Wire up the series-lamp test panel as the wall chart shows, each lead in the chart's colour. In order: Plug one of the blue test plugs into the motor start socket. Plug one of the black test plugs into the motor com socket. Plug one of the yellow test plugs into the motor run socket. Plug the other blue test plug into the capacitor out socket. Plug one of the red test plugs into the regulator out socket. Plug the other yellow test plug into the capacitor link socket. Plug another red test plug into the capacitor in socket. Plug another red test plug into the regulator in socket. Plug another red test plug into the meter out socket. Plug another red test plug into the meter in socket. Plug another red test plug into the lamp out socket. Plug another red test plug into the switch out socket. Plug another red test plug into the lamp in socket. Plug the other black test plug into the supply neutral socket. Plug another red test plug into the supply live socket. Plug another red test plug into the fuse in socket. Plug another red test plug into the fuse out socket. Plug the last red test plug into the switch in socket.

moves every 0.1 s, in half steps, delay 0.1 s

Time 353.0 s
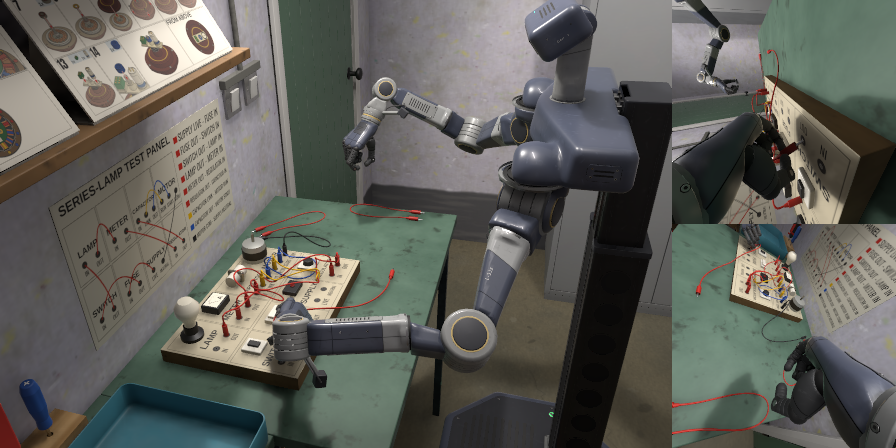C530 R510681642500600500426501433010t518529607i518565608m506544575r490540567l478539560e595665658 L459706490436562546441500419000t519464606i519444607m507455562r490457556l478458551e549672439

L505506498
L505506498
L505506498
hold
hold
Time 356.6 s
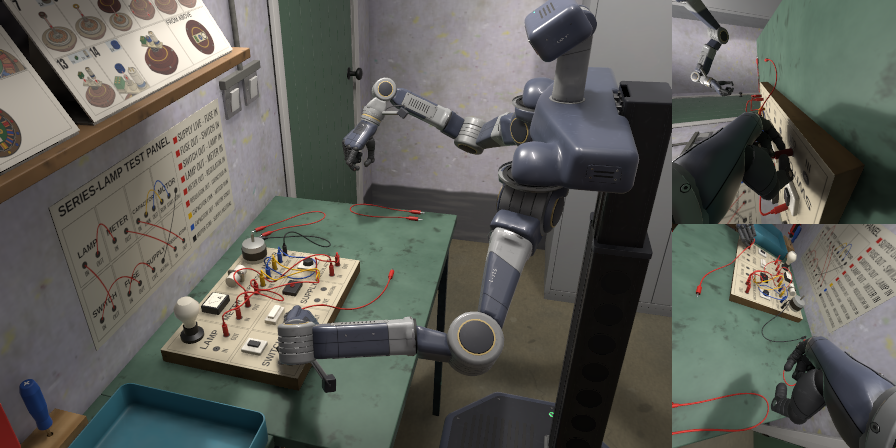C530 R510681642500600500426501433010t518529607i518565608m506544575r490540567l478539560e595665658 L464710486441569543441500419004t517467606i518439607m507456571r490459563l479460557e552672438

L512482496i500498500m499500503r500500504
L524464492t500500501r500500503
L532442502497500497500t500499500r500500501e518480477
L534430518493498491500i500501500m500499500r500500499e509468476
L526438534488494482500e487458484
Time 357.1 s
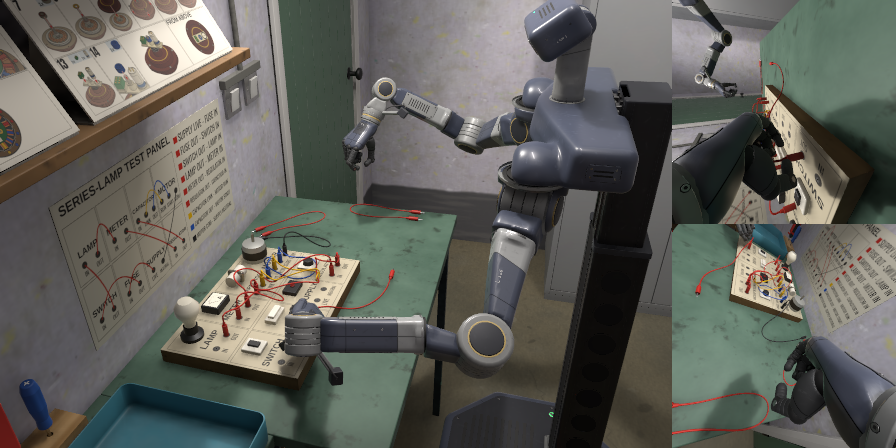C530 R510681642500600500426501433010t518529607i518565608m506544575r490540567l478539560e595665658 L469701486442570542441500419010t518471607i518435608m506457575r490460568l479461559e555668433

L510450545484490474500
L501460552480490469500r500500499
L497464557479490466500
L493466562480488464500
L490468565480488464500e422438547
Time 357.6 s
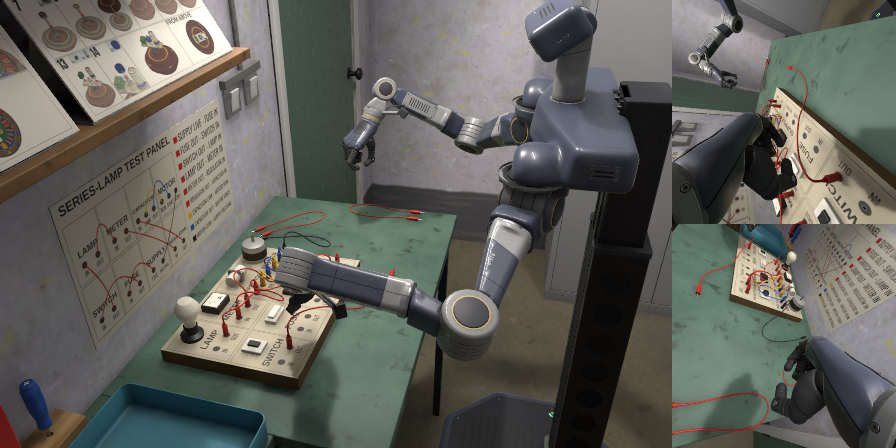C530 R510681642500600500426501433010t518529607i518565608m506544575r490540567l478539560e595665658 L471689499461589523449500414010t518470606i518435608m506456574r490460566l479461559e541653437

L487470566480488462500e418438562
L488474564480486462500e422446573
L493478555483488466500e438460570
L499482540488490471500e455474560
L504486529492494482500e473484541
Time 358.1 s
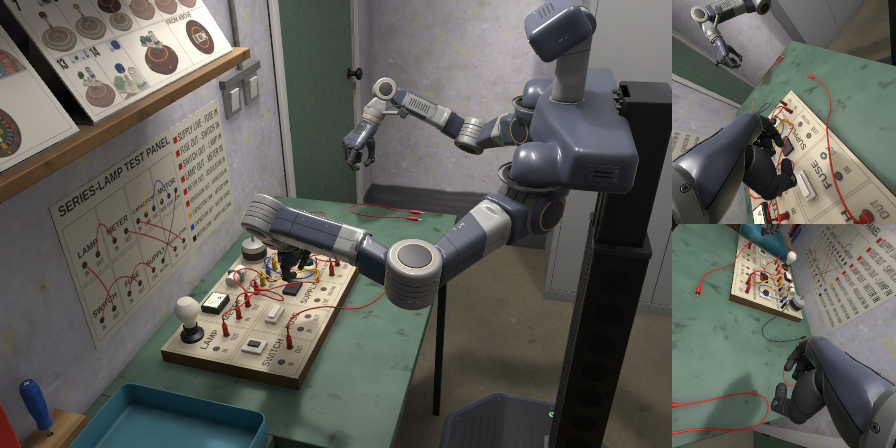C530 R510681642500600500426501433010t518529607i518565608m506544575r490540567l478539560e595665658 L470683514493600503459500409010t518470606i518435608m506456575r490460566l479461559e523640453

L505492519495496490500
L505494510
hold
hold
hold
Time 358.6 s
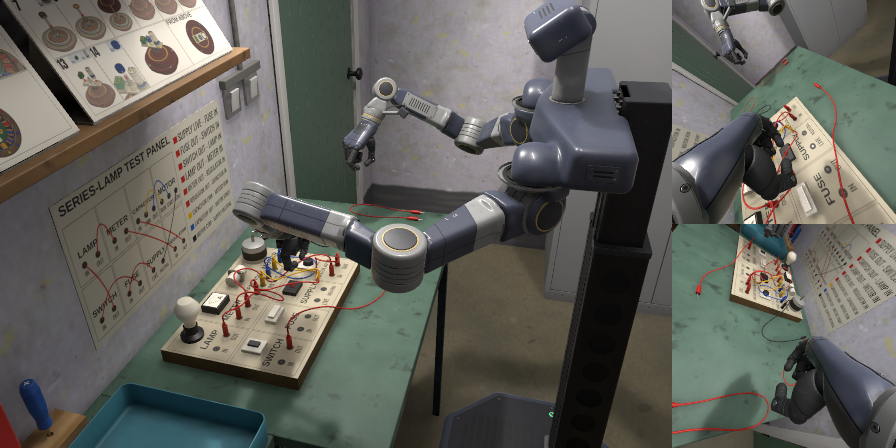C530 R510681642500600500426501433010t518529607i518565608m506544575r490540567l478539560e595666658 L470681518500600500462500408010t518470606i518435608m506456575r490460566l479461559e522639456

hold
hold
L503502499
hold
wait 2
L504498501 B502502504
